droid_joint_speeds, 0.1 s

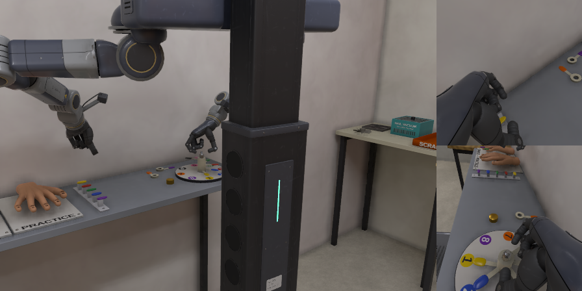R joints 41 41 -52 65 76 -98 -52, 447 -168 800, -44 15 -89, 34 94 -1, 26, tips 16 18 107, 16 75 107, 6 44 70, -10 40 61, -22 40 55. L joints 73 87 -116 107 -107 25 -141, 460 224 859, -5 -34 -94, -99 14 0, 25, tips 16 -19 106, 16 -75 108, 6 -43 74, -10 -40 66, -21 -40 59. Torso joints 557. Base. Camera -789 551 1213, 81 -52 -26, -54 -84 1

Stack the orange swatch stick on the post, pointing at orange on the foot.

[0.09, 0.38, 0.17, -0.17, 0.12, -0.26, -0.15, 0.73, 0.000, 0.000, 0.000, 0.000, 0.000, 0.000, 0.000, 0.000, 0.000, 0.000, 0.000, 0.000, -0.001, -0.004, 0.013, -0.56, -0.37, 0.15, -0.17, -0.41, 0.24, 0.30, 0.74, 0.000, 0.000, 0.000, 0.000, 0.000, 0.000, 0.000, 0.000, 0.000, 0.000, 0.000, 0.000, 0.000, 0.000, 0.000, 0.002, 0.000, 0.000, 0.00]
